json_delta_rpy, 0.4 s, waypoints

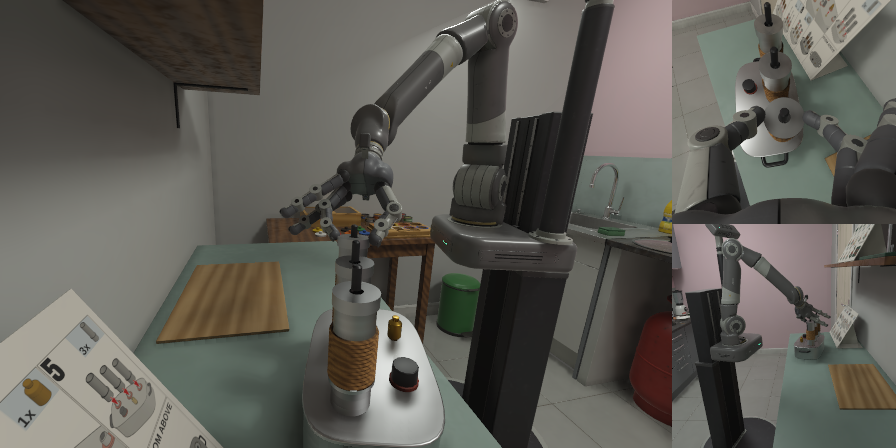R 421 354 272, 14 70 -70, 98 -20 -1, 51, tips 0 -38 176, 30 125 156, 0 36 176, -30 125 156. Base. Camera 446 896 419, 2 -97 -24, -100 -3 4

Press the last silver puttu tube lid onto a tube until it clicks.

{"arm": {"position": {"x": 0.4, "y": 1.6, "z": -8.2}, "rotation": {"roll": -8.8, "pitch": 1.6, "yaw": -0.1}, "grip": 0.24, "thumb": {"thumb_x": 0.0, "thumb_y": 4.4, "thumb_z": -0.7}, "index": {"index_x": 0.0, "index_y": 0.3, "index_z": 0.2}, "middle": {"middle_x": 0.0, "middle_y": -6.6, "middle_z": -0.4}, "ring": {"ring_x": 0.0, "ring_y": 0.9, "ring_z": -0.5}}}
